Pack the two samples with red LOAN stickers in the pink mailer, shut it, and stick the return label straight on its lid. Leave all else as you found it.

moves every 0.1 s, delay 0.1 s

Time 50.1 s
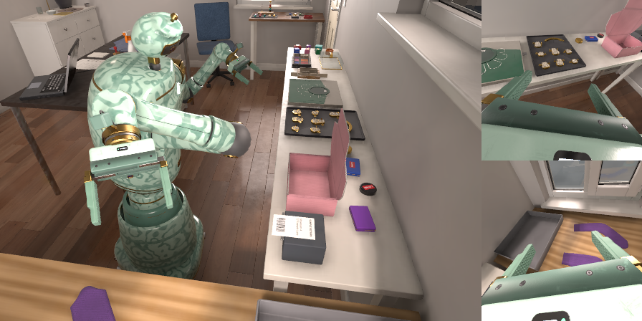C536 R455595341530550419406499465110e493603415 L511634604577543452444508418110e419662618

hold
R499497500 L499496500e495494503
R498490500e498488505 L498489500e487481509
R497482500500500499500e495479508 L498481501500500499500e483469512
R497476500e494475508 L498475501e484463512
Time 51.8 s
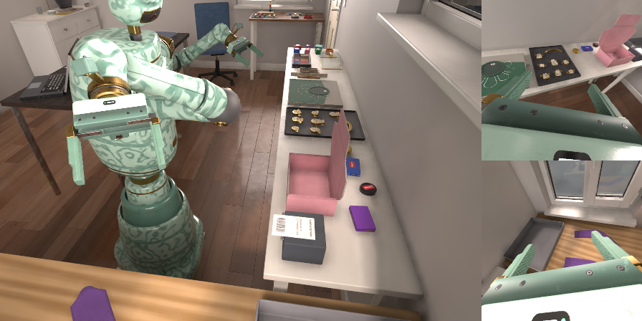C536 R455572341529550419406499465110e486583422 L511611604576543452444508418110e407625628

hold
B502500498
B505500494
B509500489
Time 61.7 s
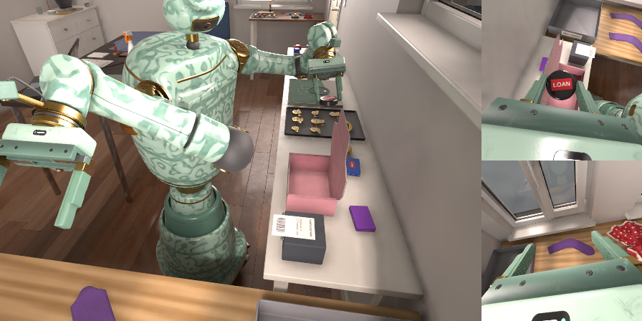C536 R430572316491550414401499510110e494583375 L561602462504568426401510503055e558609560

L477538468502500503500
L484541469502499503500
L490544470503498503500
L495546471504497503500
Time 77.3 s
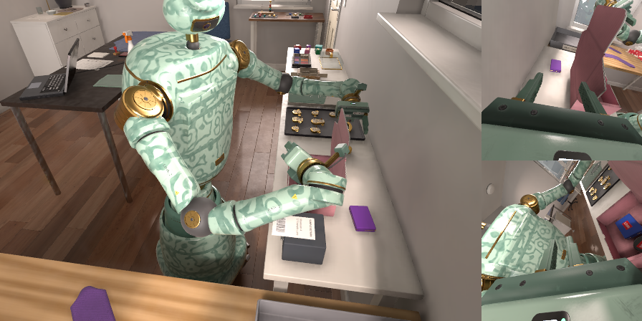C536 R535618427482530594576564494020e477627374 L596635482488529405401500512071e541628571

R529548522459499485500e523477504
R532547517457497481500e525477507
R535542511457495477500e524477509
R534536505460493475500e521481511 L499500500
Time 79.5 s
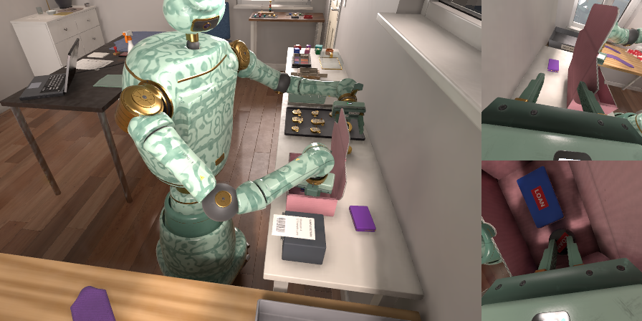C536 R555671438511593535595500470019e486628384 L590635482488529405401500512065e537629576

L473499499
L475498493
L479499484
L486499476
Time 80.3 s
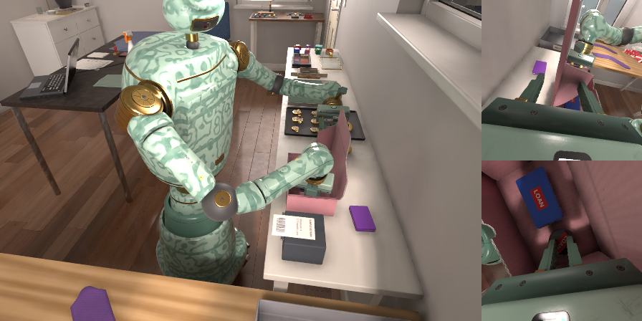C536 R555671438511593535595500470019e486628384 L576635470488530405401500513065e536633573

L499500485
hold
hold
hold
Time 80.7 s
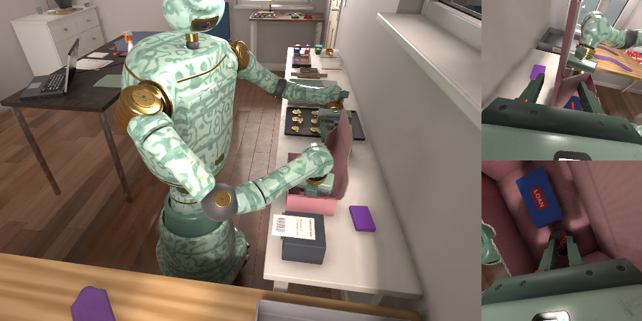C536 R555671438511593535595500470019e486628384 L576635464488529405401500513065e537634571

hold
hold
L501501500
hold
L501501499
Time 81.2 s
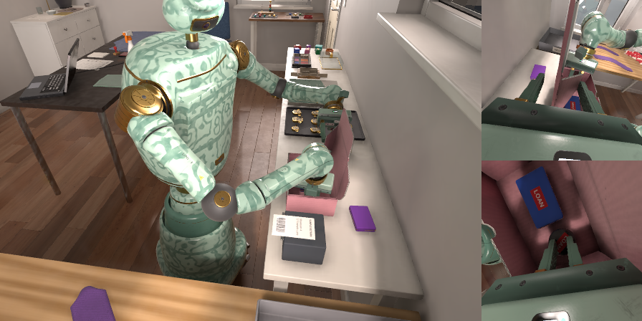C536 R555671438511593535595500470019e486628384 L576635465488529405401500513065e537634571

hold
hold
L500500500500500500460
L500500500500500500460
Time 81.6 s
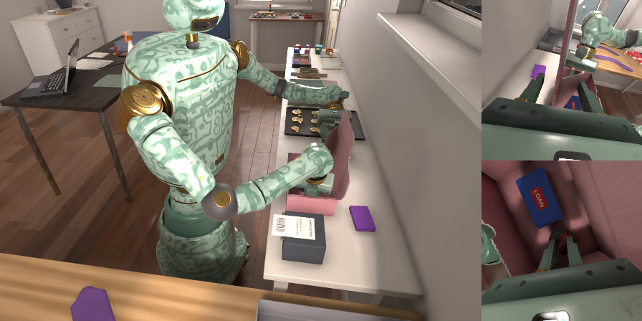C536 R555671438511593535595500470019e486628384 L576635465488529405401500513057e537634571

L501500500500500500460
L501500499500499500473
hold
hold
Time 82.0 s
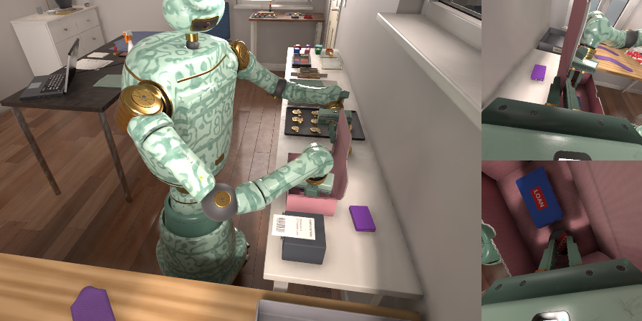C536 R555671438511593535595500470019e486628384 L576635465488529405401500513007e537634571

R499502500
R500492500
R500478500
R499460499501500499500 L500500500
R498450495503500499500
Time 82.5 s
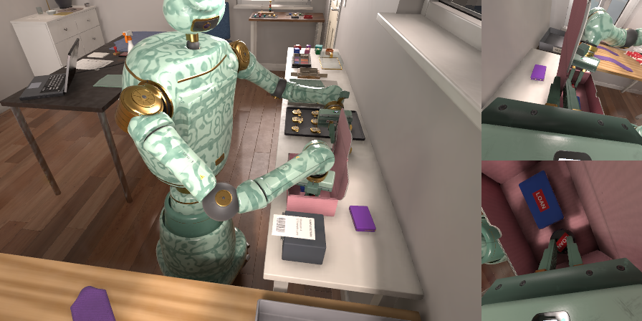C536 R555665438511593535595500470020e487624382 L576635464488529405401500512007e537634571

R494454485506501498500e494487482
R491463474508502497500e483496478
R491476460510503496500
R494486452511503495500
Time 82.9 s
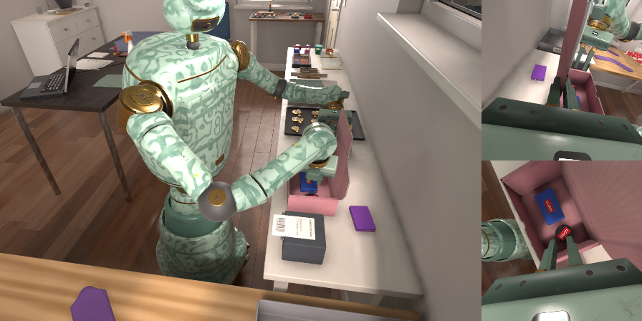C536 R553647429515589542595499468020e481620372 L576635464488529405401500512007e537634571

R504494448511503496500
R516497449510503497500
R529497454508502497500
R537496461507502497500
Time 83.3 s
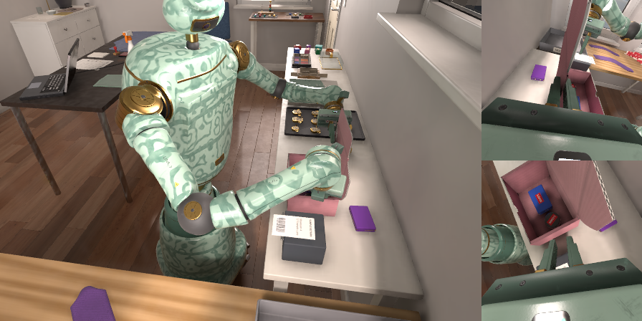C536 R557644408522581555593499464020e477618367 L576635464488529405401500512007e537634571

R543495475507503497500
R545493490507503497500
R538491514506503497500
R530490533506503497500e522499526
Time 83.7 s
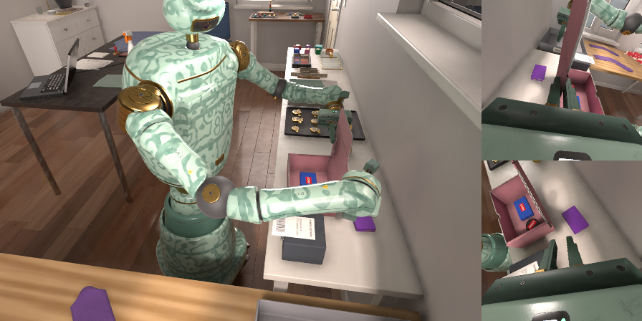C536 R576642400526573563592501461020e491610376 L576635464488529405401500512007e537634571

R520491539505503497500e512509520
R511493534504503497500
R504496520
hold
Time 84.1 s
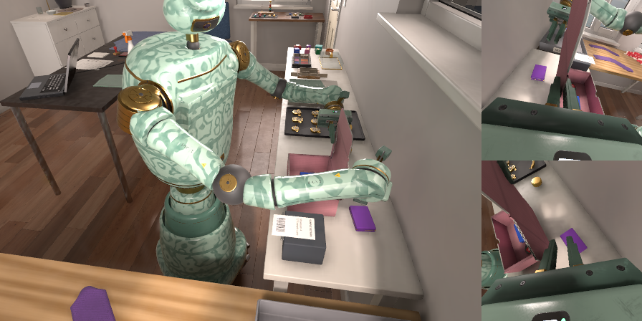C536 R582638414531567567591500458020e494613382 L576635464488529405401500512007e537634571

hold
hold
R494499502500499500480
R487500504500498500500
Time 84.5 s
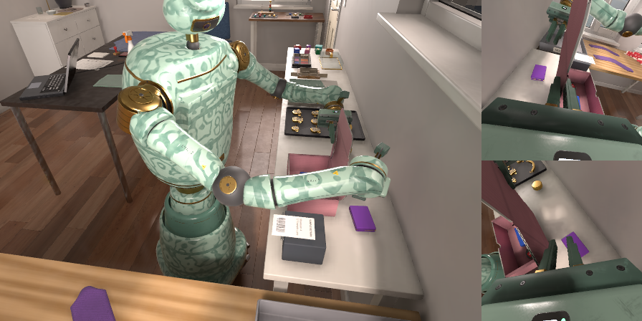C536 R582638415532567567590500457020e494613382 L576635464488529405401500512007e537634571

R483500504500498500500
R481500504500498500500
R477500504
R474500503 L500500500500500499500
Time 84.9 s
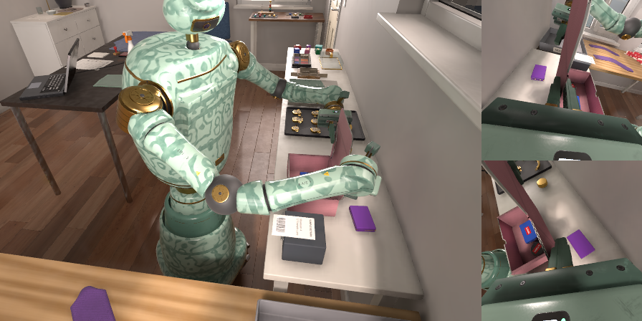C536 R575638416530567568592500460000e487619377 L576635464488529405401500513007e537634571

R474500505 L499500500
R476500510 L499500501500498497500
R478502515e485515498 L497500501499497493500
R479504520e488516502 L496501501499496490500e490504506
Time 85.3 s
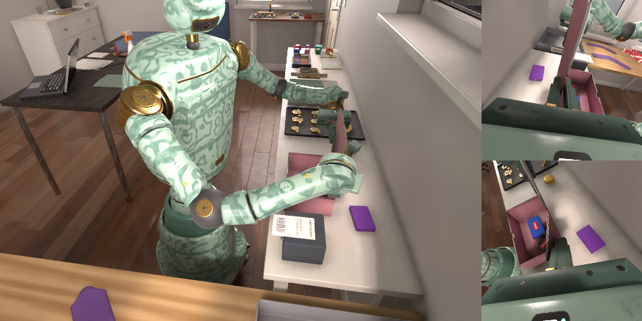C536 R565638419531567567591499459000e478625373 L574635465486529405401503516008e536634571

R481507521501498501500 L493501501498496486500
R483509518 L491502501498496484500
R486511512 L489503500498496482500
R488512506 L487504500498497480500
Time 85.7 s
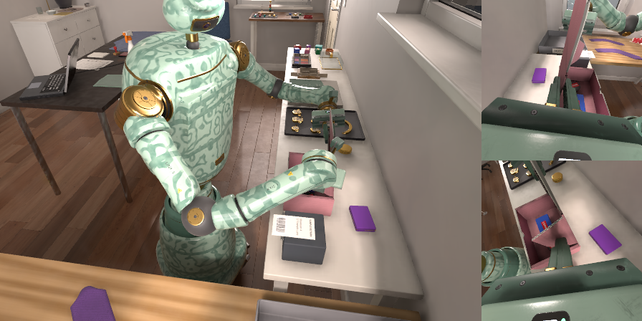C536 R557641425530567568592500460000e473631374 L571636465493529405404523514008e531635575

R489512503 L486506500498499479500
R489512502 L486507501497500480500
R491513502 L486507501498500480500
R492514501 L487508501498500481500
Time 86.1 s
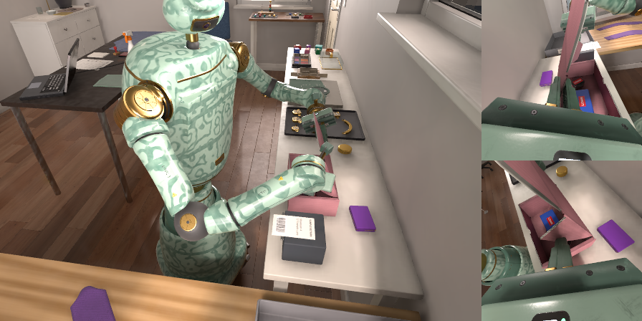C536 R552647426529567569592500460000e469634373 L565638466503527404414550511007e524636580

R493514501 L488509501498500481500
R493511498 L488509501498500482500
R494502486 L490508500498501484500
R496491475 L492507500498501486500
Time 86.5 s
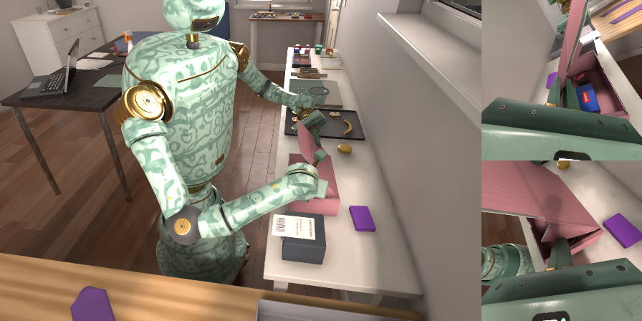C536 R549652426529567569592500461000e465636372 L560642466511522403431572509007e518638582

R498478477e500488489 L494506500499500490500
R498469486e504487491 L496504500499500493500
R499458497e510483492
R500452506e515481494
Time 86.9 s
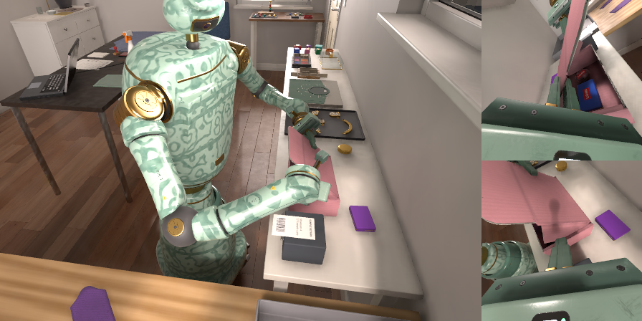C536 R548642417529567569592500461000e466630368 L558645466513520403441580508007e516639583

R499457518499500501500e518484499
R498467529498500501500
R497480541497500501500
R495491548497500501500
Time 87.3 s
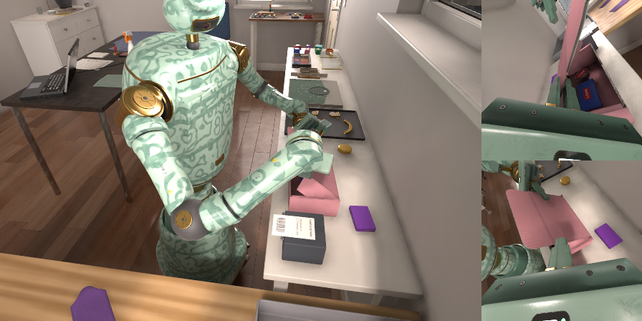C536 R548625426529569567592500460000e474624369 L558645466513520403441580509007e516639583

R495497552496500501500
R495498552496500501500e524502523 L499500501500500499500
R495500552497500502500
R496502551498500501500
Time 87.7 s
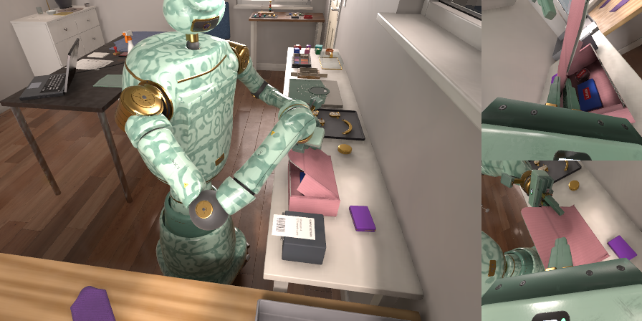C536 R545624446527572563592500460000e481625376 L558645466513520403441580509007e516639583

R499504541498500501500
R501506531
R501505516
R500502505
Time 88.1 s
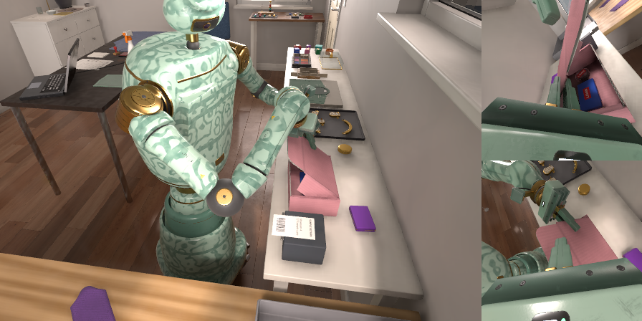C536 R544625464526575561592500460000e489625385 L558645466513520403441581509007e516639583

hold
R499499500
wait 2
L499499500
hold
R499499500 L499499499
hold
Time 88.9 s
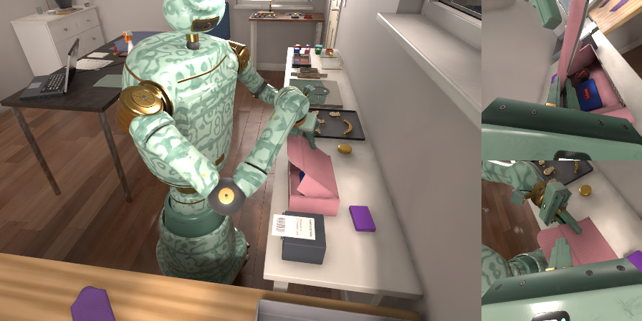C536 R544626465526575561592500460000e490625386 L558645466513520403441581509007e516639583

L499499500
hold
R495504499
R488510499
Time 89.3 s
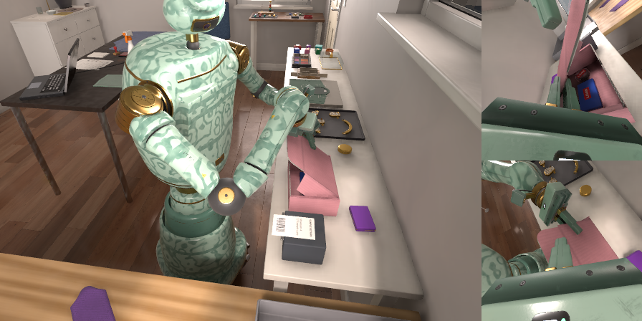C536 R543626465526575561592500460000e489626386 L558645466513520403441581509007e516639583

R483516499
R482519501e483518498
R484521501
R486524501
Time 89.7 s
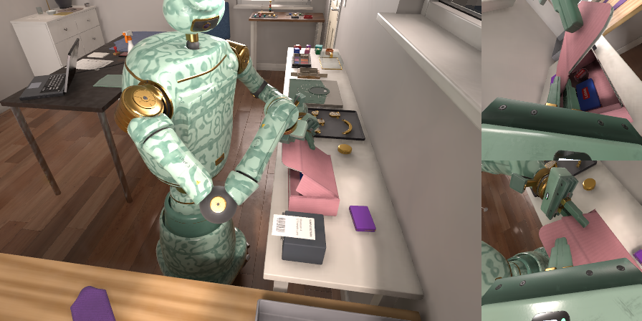C536 R537633465528574561592499460000e482632384 L557645466512520403443581510007e516639583

R492527501
R499529500
R505527499
R509523498
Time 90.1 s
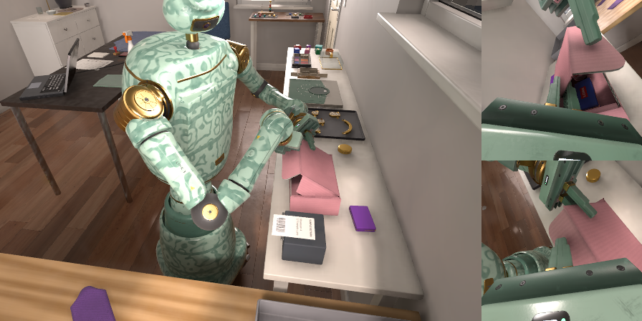C536 R537643465527574562592500460000e478637385 L558645466513521403443582510008e516639583

R511516499
R510511499
R507507499
hold
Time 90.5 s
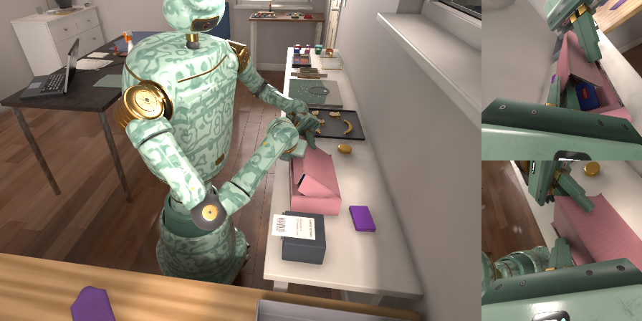C536 R541648464526574562592500460000e478638386 L558645466514520403442581509007e516639583

hold
R501501500
hold
R501504500500500500500 L498500500499501498500
R502509500500499500500 L496502500499501495500
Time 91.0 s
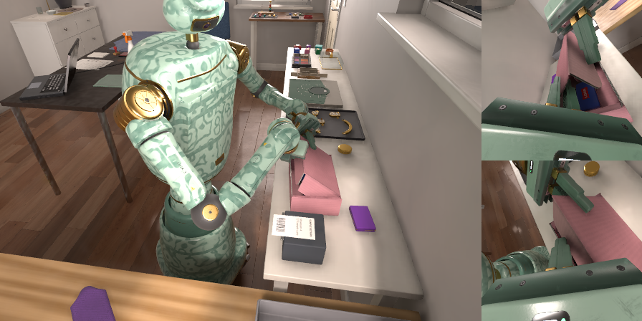C536 R541648464526574562592500460000e477638386 L558645466514520403442581509007e515639583

R501514500e496507505 L494505500498501491500
R499516501 L492506500498501487500
R495515501 L491508500498501486500e486508499
R493513501 L492508499498501487500
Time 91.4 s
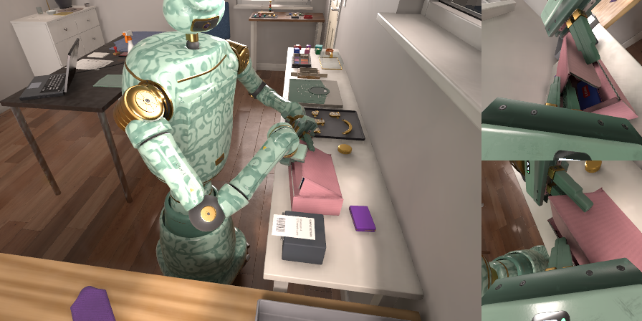C536 R540653464526574561592500461000e475641386 L557648467517517403456589508007e511641583

R489505502 L494507499498501490500
R483493503
R484480503
R492470502
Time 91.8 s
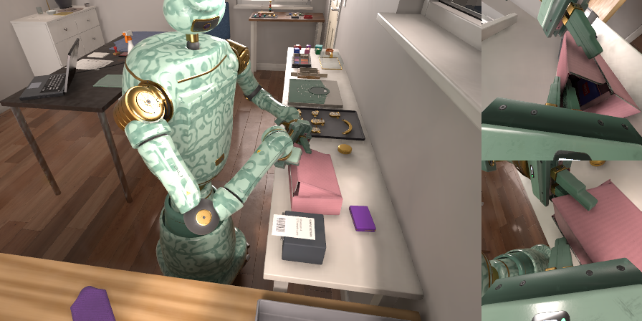C536 R534653465526574562592500461000e473642385 L555650466518513402466594506007e508643582

R501466500
R508470497e517485500
R518479492e515487501
R528493487e512489501
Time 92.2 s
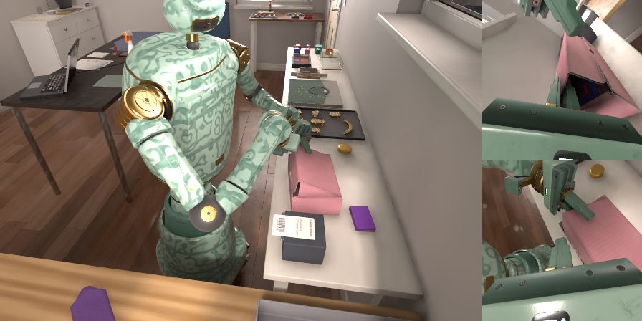C536 R536640464526574562592500461000e479635384 L555650466518513402466594506007e508642582

R530503486e508493502
R524511488
R515514492
R506517497
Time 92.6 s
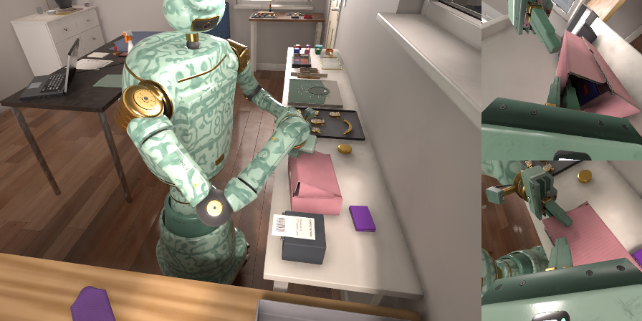C536 R547643459525574562592501462000e481634385 L555650466518513402465594506007e508642582

R501514499
hold
hold
R498505501
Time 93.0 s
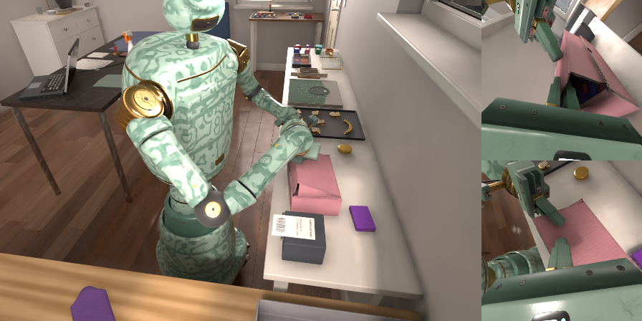C536 R549646459526574562592500461000e480635385 L555651466518514403466594507007e508642582

hold
L501496500499500500513
hold
R497504501
hold
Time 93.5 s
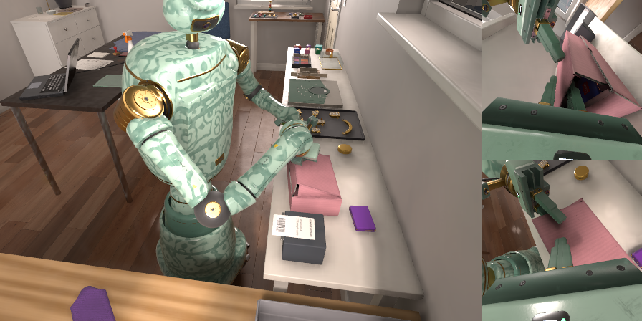C536 R549647459526574562592500461000e480635385 L555651466518514403466594507021e508642582

L501498506
L502499517
L503499528
L503499534
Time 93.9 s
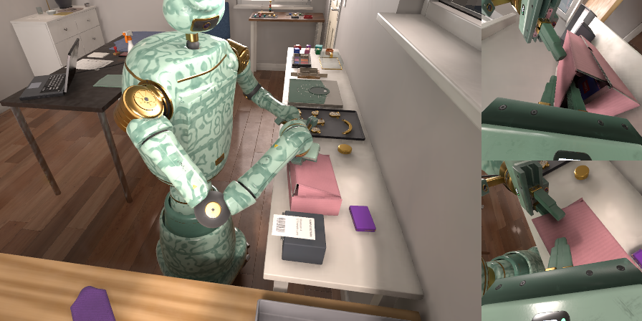C536 R548647459526574562592500461000e480635385 L556650471517513402466594507021e504640586

L503496532
L503490528
L503485523
L502482518
